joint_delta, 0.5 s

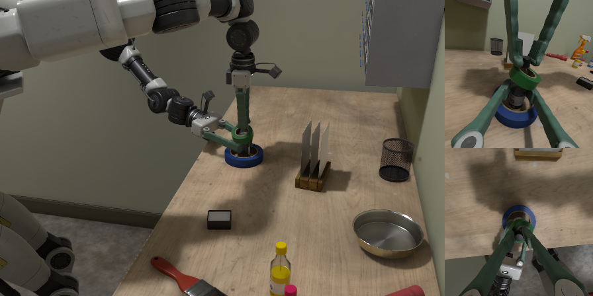R joints 125 9 -111 59 -78 18 173, 679 -163 122, -1 0 -100, -55 -84 0, 18. L joints 91 9 -116 69 25 -5 -102, 677 -159 49, 50 -85 -19, -86 -51 0, 34. Torso joints 481. Camera 202 -1286 670, 30 83 -46, 93 -36 -3

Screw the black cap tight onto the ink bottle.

R500500500500500500501513 L500500500502501496499494
